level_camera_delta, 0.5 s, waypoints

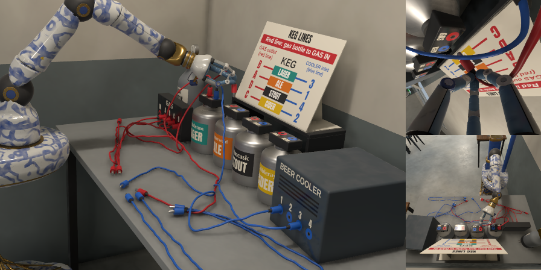R 126 415 1772, 94 35 -4, 32 -80 50, 2, tips 0 -6 147, 14 6 147, -5 5 146. Base. Camera 1478, 2 33 94, 100 -6 0

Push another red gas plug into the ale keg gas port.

R500516501500499499498t500506497i491498496m504496497
